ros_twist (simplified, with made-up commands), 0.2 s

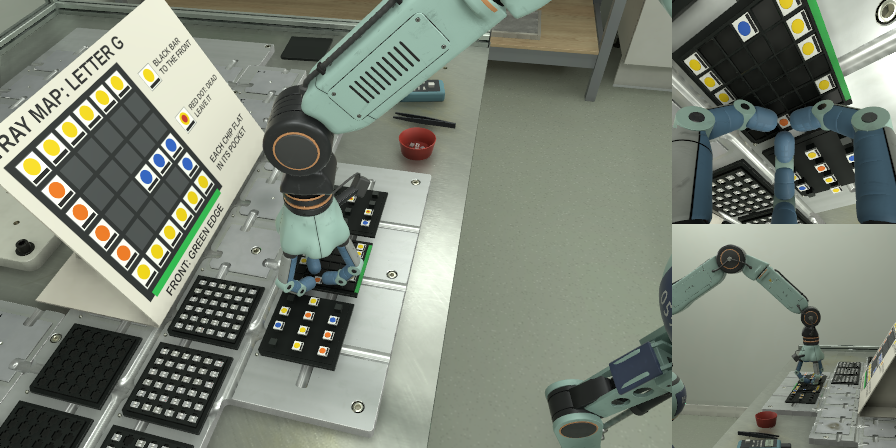R 557 -55 6, 0 -1 -100, -25 97 -1, 14, tips 0 -15 133, 13 7 133, -13 8 133. Base. Camera 508 445 606, 3 -71 -70, -100 1 -5

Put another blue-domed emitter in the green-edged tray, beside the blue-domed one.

twist: {linear: {x: 0.000, y: 0.000, z: 0.007}, angular: {x: 0.00, y: 0.00, z: 0.00}}
gripper: {position: 0.016}
thumb: {thumb_x: 0.000, thumb_y: 0.000, thumb_z: 0.000}
index: {index_x: 0.000, index_y: 0.000, index_z: 0.000}
middle: {middle_x: 0.000, middle_y: 0.000, middle_z: 0.000}
cmd_vel: {linear: {x: 0.000, y: 0.000}, angular: {z: 0.00}}
